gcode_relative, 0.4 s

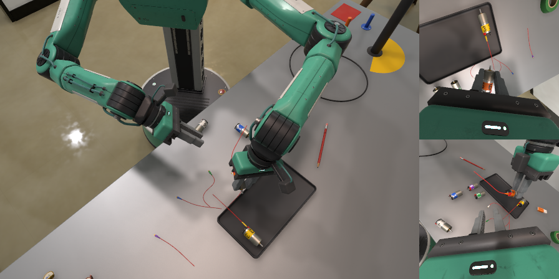R 650 216 156, 3 80 -60, 89 25 38, 20. L 746 347 121, 19 -23 -96, 38 -88 29, 24. Camera 1028 307 814, -50 -8 -86, -15 99 0

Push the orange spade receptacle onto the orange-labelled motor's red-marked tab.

T1 G91 G1 X0.7 Y14.5 Z-8.5 A-4.7 B6.4 C-14.1 S20.2
T2 G91 G1 X32.6 Y37.3 Z-12.5 A7.3 B-0.9 C10.8 S0.0
